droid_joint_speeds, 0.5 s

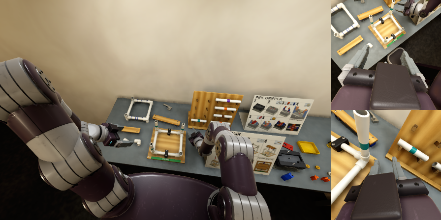R joints -1 82 36 64 -18 -64 -29, 556 -119 79, 83 29 -47, 50 -75 43, 36. L joints 46 16 7 147 -106 -39 17, 306 248 388, 42 -44 -79, -72 -69 1, 94. Torso joints 876. Base. Camera 18 11 986, 62 8 -78, 13 -99 0

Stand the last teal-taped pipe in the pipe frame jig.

[-0.10, 0.00, -0.06, -0.09, 0.50, 0.22, -0.80, 0.62, 0.00, 0.00, 0.00, 0.00, 0.00, 0.00, 0.00, 0.00, 0.000, 0.000, 0.000, 0.000]
